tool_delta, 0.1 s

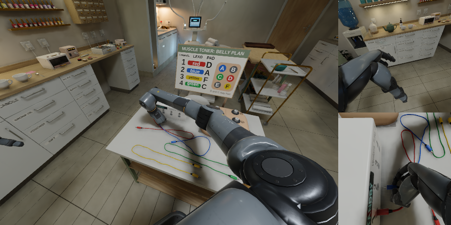R -59 571 574, -7 78 62, 62 52 -59, 1, tips 16 31 108, 24 52 110, 6 45 63, -14 43 56. L -565 328 223, 6 88 48, 97 6 -22, 71, tips 17 13 122, 29 -105 124, 6 -44 75, -13 -40 67. Base. Head -27 42. Camera 594, 0 67 74, 100 0 0

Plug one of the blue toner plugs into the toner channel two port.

R509497503500500500499t502506498i499494497m500500500r500499500 L500500500500500500501t500500500i500500500m500500500r500500500 B500500500 E501500
